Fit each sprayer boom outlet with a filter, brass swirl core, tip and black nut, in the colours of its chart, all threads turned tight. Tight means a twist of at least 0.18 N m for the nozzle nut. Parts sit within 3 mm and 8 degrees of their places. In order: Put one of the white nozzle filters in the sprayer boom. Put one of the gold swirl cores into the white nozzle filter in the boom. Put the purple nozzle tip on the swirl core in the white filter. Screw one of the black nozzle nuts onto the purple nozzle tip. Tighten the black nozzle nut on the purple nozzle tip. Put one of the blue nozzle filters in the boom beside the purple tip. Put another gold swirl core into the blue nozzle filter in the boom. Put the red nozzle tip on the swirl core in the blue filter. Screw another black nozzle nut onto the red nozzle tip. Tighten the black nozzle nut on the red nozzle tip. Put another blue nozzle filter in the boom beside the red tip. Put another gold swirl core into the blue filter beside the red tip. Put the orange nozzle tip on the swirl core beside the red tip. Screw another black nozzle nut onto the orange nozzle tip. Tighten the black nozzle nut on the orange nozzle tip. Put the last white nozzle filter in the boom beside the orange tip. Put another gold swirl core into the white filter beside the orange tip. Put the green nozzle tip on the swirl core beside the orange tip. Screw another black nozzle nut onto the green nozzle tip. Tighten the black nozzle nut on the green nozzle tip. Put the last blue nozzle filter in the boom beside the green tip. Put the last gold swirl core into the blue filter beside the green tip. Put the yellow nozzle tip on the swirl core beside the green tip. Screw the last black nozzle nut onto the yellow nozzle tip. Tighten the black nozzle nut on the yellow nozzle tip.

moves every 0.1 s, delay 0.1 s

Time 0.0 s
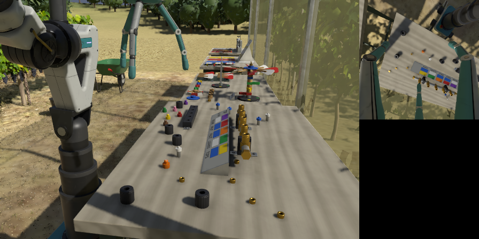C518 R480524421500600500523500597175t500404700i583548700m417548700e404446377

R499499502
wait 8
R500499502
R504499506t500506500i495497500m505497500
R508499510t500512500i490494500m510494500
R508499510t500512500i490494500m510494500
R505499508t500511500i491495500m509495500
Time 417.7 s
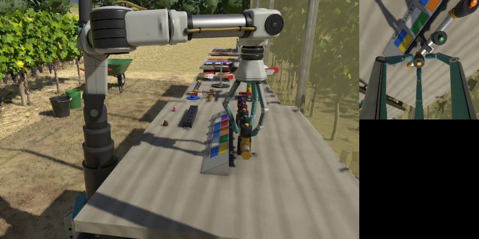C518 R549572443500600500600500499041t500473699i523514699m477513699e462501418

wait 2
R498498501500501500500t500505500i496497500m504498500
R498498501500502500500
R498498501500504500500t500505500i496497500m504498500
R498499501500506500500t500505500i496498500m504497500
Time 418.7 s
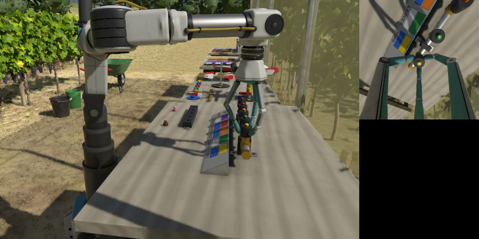C518 R548572443500600500599500490029t500479700i518510700m482511700e463501418

R498499501500566500500t500524492i473485489m525483489e501502500
R498498501500570500500t500519494i479488492m520486492
R499498501500571500500i479488492m520486491
R499498501499571500500i479487491m521485491
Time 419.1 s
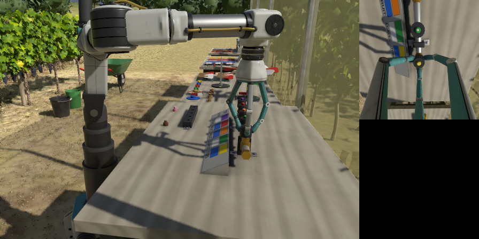C518 R549572443500600500568500427026t500481699i516510699m484511699e463501418

R499498501499572500500t500519494i478486491
R499498501499572500500m522484490e501502500
R499498501500572499500t500520493i478486490
R499498501500572499500i477485490m523483489
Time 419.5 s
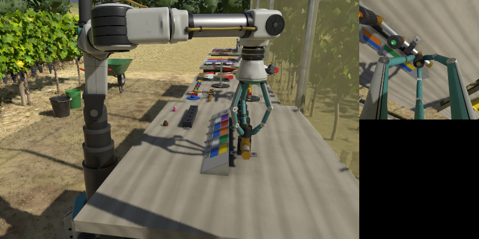C518 R549572443499600500495500400026t500480699i516510699m484511699e463500418

R499498501500572499500t500523492i474483489m526481488
R499498501500572500500i474483488m527480487
R499498501500571500500t500524491i472482487m528479486
R499498501499571500500
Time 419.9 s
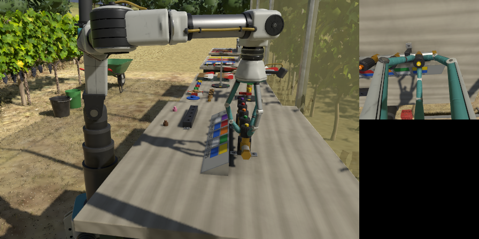C518 R548572443500600500424500435025t500481699i516510699m484511699e462501418

R499498501499572500500
R499498501499572500500i472481487e501501500
R499498501500572499500
R499498501500572499500
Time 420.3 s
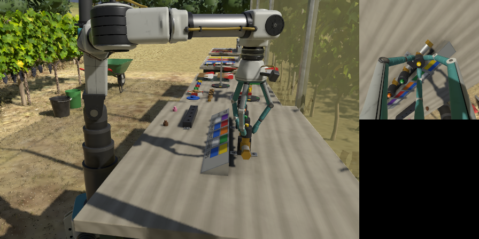C518 R548572443500600500400500509025t500481698i516510699m484511699e463500418

R499498501500572500500
R499498501500572500500
R499498501500572500500
R499498501499572500500
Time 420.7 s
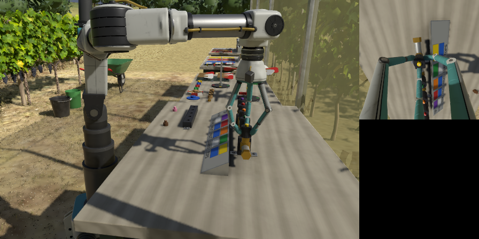C518 R548572443500600500438500578025t500481698i516510699m484510699e463500418

R499498501499571500500i472480487m527478486e501502500
R499498501499571500500
R499498500500572500500
R499498500500572499500
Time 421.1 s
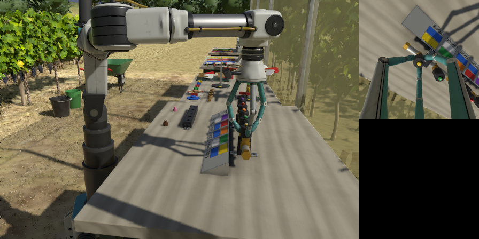C518 R549573444500600500513500599025t500481698i516509699m484510699e463500418

R499498500500572499500
R498498500500568500500
R498498500500549500500
R498498501500528500500t500524492i471482487m526477487
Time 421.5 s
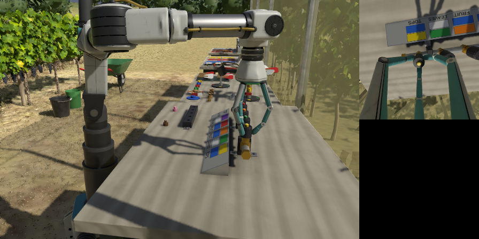C518 R549573443500600500580500560025t500480698i517509699m484510699e462500418

hold
hold
hold
hold
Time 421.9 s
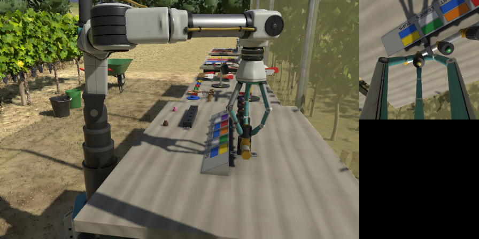C518 R549573443500600500592500539025t500480699i516509699m484509699e462500418

R498498500500499500500t500512496i486490494m514488494
R498498500500498500500t500499500i500500501m501500500
R498498500500494500500i501500500m499500500
R498498500500488500500t500499500i501501500m499501500
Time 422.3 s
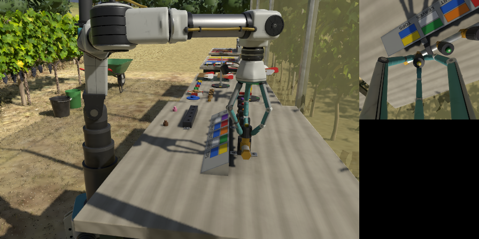C518 R549572443500600500592500540028t500479699i517510700m483510699e462500418

R498498501500471500500t500498500i501500499m499501500
R498498501500453500500t500497500i502500500m498501500
R499498501499440500500t500496500i503500500m497502500
R499498501500434500500t500499500m497501500e501502500
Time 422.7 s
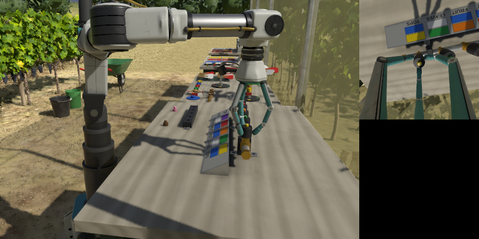C518 R548572443500600500578500562032t500477699i519512699m481511699e462500418

R499498501500432500500t500499500i503502500m497501500
R498499501500432500500m498501500
R498499501500432500500t500498501i502501500
R498498501500432500500
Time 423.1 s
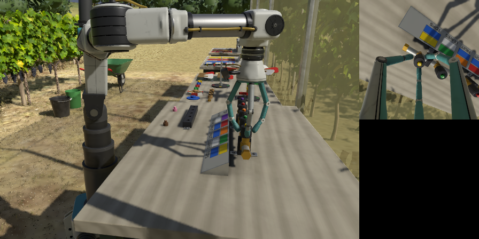C518 R548572443500600500505500600039t500475699i522513699m478513699e462500418

R499498501500431500500
R499498501500431500500e501503500
R499499501500432500500
R498499501500432500500
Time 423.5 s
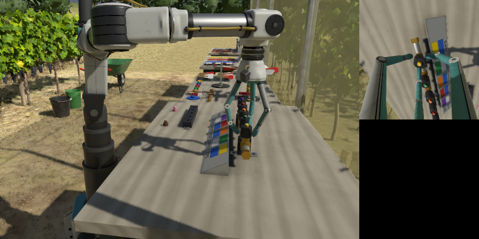C518 R549572443500600500434500575040t500473700i523513699m477513699e463500418

R498498501500432500500
R498498501500431500500
R499498501500431500500
R499498501500431500500
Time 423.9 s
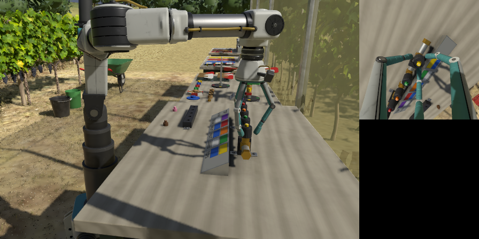C518 R548572443499600500400500508040t500473700i523513699m477513699e463500418

R499498501501432500500
R498499501501432500500e500505499
R498499501501432500500
R498499501500432500500
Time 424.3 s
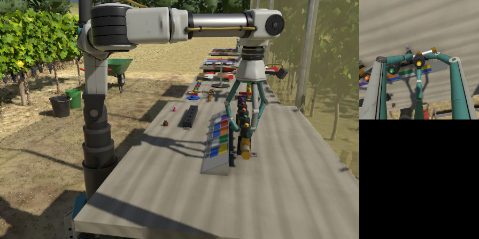C518 R549572443500600500417500444040t500473700i523513699m477513699e463500418

R499498501500431500500
R499498501500435500500
R499498501500453500500
R498499500500474500500
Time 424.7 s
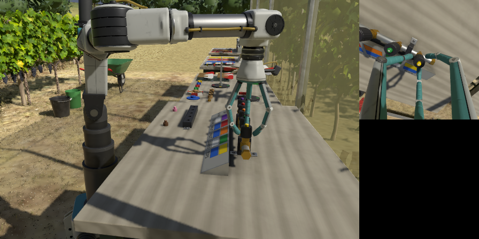C518 R549572443499600500486500401040t500473700i523513699m477513699e463501418

hold
hold
R499498501500499500500
hold
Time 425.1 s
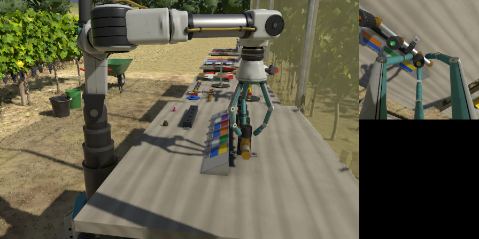C518 R548572443499600500501500400040t500473700i523513699m477513699e463501418

hold
hold
R498499501500501499500t500506500i496498500m504498500
hold
R498499501500503499500t500506500i496498500m504498500
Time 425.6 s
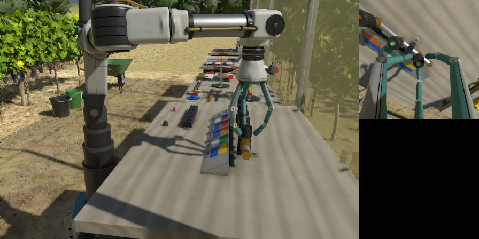C518 R549572443499600500501500400040t500473700i523513699m477513699e463500418

R499498501500506500500t500506500i496498500m504498500
R499498501500514500500t500501499i496498500m504498500
R499498500500525500500i496498500m500499500
R498499500500542500500t500507498i494497498m506495498
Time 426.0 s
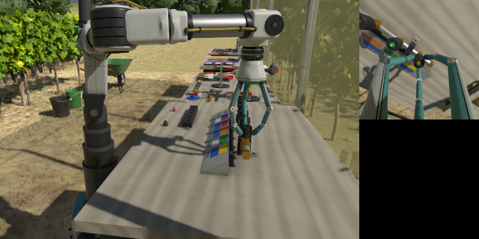C518 R549572443500600500495500400029t500479700i518510700m482511700e463501418

R498499501500556500500t500517495i482491493m517488493e501502500
R498499501500566500500t500525492i473487488m527483488
R498499501500570500500t500519494i478490491m521486491
R498498501500572500500m521485491
